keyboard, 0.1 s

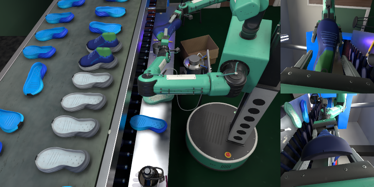R 117 880 1269, -55 9 -83, 7 -99 -16, 89. L 80 893 1199, 14 -13 98, -7 99 14, 82. Base. Camera 1920, -8 78 62, 99 11 0

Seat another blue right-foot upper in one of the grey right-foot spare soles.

R> x10 L> d1 r1 w6
